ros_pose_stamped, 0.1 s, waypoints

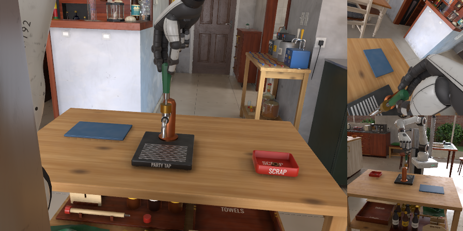R 536 -362 289, -1 2 -100, 99 16 -1, 20, tips 21 47 176, 34 89 178, 8 88 177, -14 58 84, -30 58 75. Camera -264 -118 443, 89 -30 -34, -31 -95 3
pose: {position: {x: 0.5358, y: -0.3620, z: 0.2895}, orientation: {x: -0.649, y: -0.761, z: -0.002, w: 0.009}}
gripper: {position: 0.0197}
thumb: {thumb_x: 0.0209, thumb_y: 0.0473, thumb_z: 0.1763}
index: {index_x: 0.0340, index_y: 0.0891, index_z: 0.1776}
middle: {middle_x: 0.0082, middle_y: 0.0876, middle_z: 0.1770}
ring: {ring_x: -0.0135, ring_y: 0.0578, ring_z: 0.0837}
little: {little_x: -0.0301, little_y: 0.0580, little_z: 0.0753}

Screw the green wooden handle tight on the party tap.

pose: {position: {x: 0.5364, y: -0.3596, z: 0.2916}, orientation: {x: -0.822, y: -0.569, z: 0.000, w: 0.001}}
gripper: {position: 0.0055}
thumb: {thumb_x: 0.0246, thumb_y: 0.0756, thumb_z: 0.1660}
index: {index_x: 0.0318, index_y: 0.0764, index_z: 0.1738}
middle: {middle_x: 0.0080, middle_y: 0.0764, middle_z: 0.1726}
ring: {ring_x: -0.0145, ring_y: 0.0587, ring_z: 0.0803}
little: {little_x: -0.0300, little_y: 0.0588, little_z: 0.0727}
